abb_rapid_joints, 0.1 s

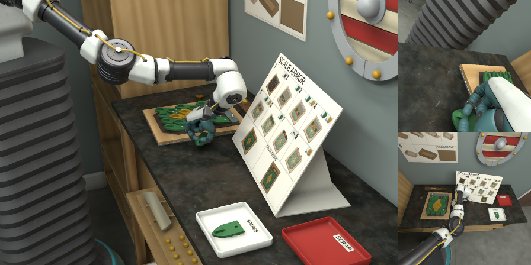R joints 15 54 53 84 -106 -133, 286 -554 24, 9 7 -99, -24 97 4, 0, tips 18 35 106, 19 54 108, 6 45 63, -10 43 56, -22 42 51. Torso joints 456. Base. Camera -688 -1567 748, 62 65 -44, 71 -71 -4
MoveAbsJ [15.3,54.1,52.8,84.5,-105.7,-132.7], vmax, fine, tool0;
g_MoveTo 0.0;
Set_thumb [17.6,35.5,106.3];
Set_index [18.8,54.3,107.8];
Set_middle [6.5,45.0,62.8];
Set_ring [-10.0,43.0,55.8];
Set_little [-21.9,41.8,50.6];
Set_torso [456.1];
Set_base [0.0,0.0,0.0];

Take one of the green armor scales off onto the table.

MoveAbsJ [19.7,51.5,43.9,77.7,-106.9,-142.8], vmax, fine, tool0;
Set_thumb [18.6,40.4,104.3];
Set_index [19.8,49.3,105.8];
Set_ring [-10.3,42.4,55.8];
Set_little [-21.4,41.4,51.0];
Set_base [-0.1,-0.1,0.0];
